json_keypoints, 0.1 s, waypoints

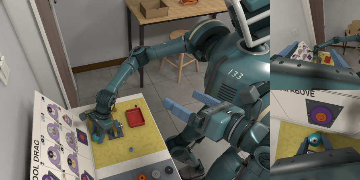R 593 -99 19, 31 15 -94, 44 -90 0, 43. L 368 173 461, 42 -90 -11, -86 -35 -38, 110. Base. Camera 577 486 841, -19 -69 -69, -96 29 -2
{"right": {"points": [555.7, -117.2, 131.2, 579.6, -70.7, 18.7, 607.0, -127.4, 18.7]}, "left": {"points": [317.3, 281.4, 474.7, 312.3, 150.5, 436.3, 423.5, 196.3, 485.7]}, "base": [0.0, 0.0, 0.000]}

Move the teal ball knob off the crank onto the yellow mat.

{"right": {"points": [555.8, -117.1, 130.2, 577.5, -66.2, 17.7, 609.2, -131.9, 17.7]}, "left": {"points": [317.1, 281.1, 474.8, 312.1, 150.3, 436.4, 423.3, 196.1, 485.8]}, "base": [0.2, 0.0, 0.000]}
